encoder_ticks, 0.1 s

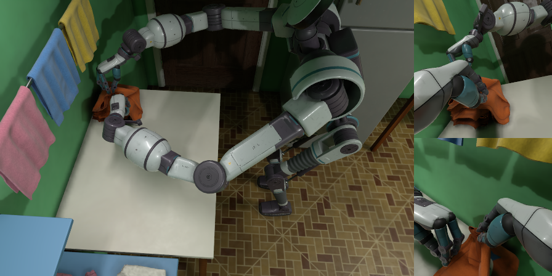R joints 97 34 -67 80 -116 44 -150, 943 -49 939, 12 36 -93, 92 31 23, 0, tips 21 45 154, 33 61 155, 6 63 153. L joints 86 29 -58 68 121 -52 -58, 862 4 878, -2 -56 -83, -34 78 -52, 0, tips 20 -52 152, 31 -65 154, 6 -64 154. Torso joints 417. Base. Camera 459 951 1963, 1 -59 -81, -100 -4 1
3151,2432,1282,2961,724,2544,341,0,21,45,154,33,61,155,6,63,153,3027,2383,1394,2826,3421,1454,1388,0,20,-52,152,31,-65,154,6,-64,154,417,0,0,2048

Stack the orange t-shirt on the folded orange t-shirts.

3151,2432,1282,2961,723,2544,341,0,25,74,142,28,43,147,7,56,150,3032,2385,1387,2831,3413,1452,1393,0,21,-49,153,31,-69,155,5,-69,155,417,0,0,2048
